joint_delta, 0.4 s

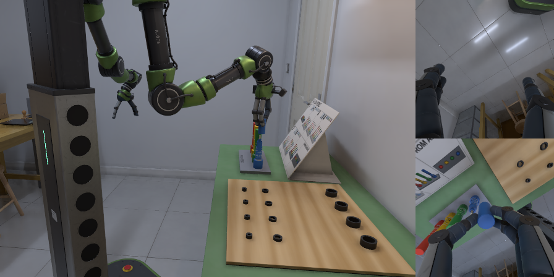R joints 27 0 118 21 -86 148, 461 -374 212, -4 -2 -100, -98 -17 5, 16, tips 0 -17 144, 12 17 146, -12 15 146. L joints 41 32 53 -28 -115 -46, 442 593 98, 0 0 -100, -100 0 0, 126, tips 0 75 145, 12 -74 147, -12 -74 147. Torso joints 765. Base. Camera -451 -983 433, 69 68 -26, 70 -71 2

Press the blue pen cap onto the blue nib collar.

R444521457475537542485t500516494i500484494m500484493 L501499502500499499500 B500500500
